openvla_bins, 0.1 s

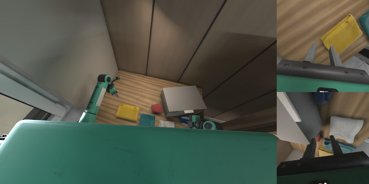R 354 226 720, -33 9 94, -2 99 -11, 39. L -195 21 841, 26 55 80, 47 65 -60, 36. Base. Head 3 58. Camera 1703, 0 -53 -85

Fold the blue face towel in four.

136 133 133 126 138 129 90 128 128 128 128 128 128 83 128 128 128 128 128
